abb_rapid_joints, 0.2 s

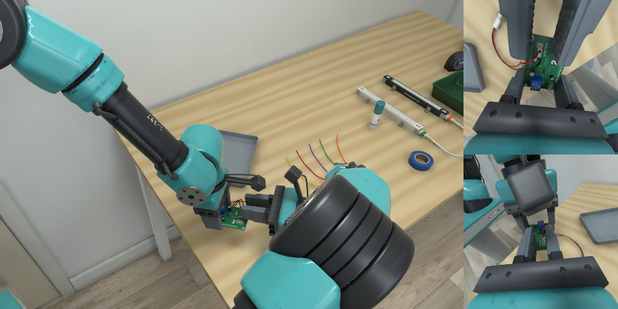R joints -1 55 83 52 86 46, 584 -57 123, -42 89 -16, 90 43 1, 20. L joints -27 42 117 -29 25 -12, 546 0 91, 7 -15 -99, -91 -42 0, 54. Camera 203 -330 770, 53 45 -72, 65 -76 1
T_ROB_R: MoveAbsJ [-0.8,54.6,83.2,52.5,86.4,45.8], vmax, fine, tool0;
T_ROB_R: g_MoveTo 19.9;
T_ROB_L: MoveAbsJ [-27.2,41.9,117.4,-29.4,25.3,-11.6], vmax, fine, tool0;
T_ROB_L: g_MoveTo 53.8;

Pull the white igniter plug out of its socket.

T_ROB_R: MoveAbsJ [-1.5,54.7,84.1,53.0,85.4,45.3], vmax, fine, tool0;
T_ROB_R: g_MoveTo 20.0;
T_ROB_L: g_MoveTo 43.9;
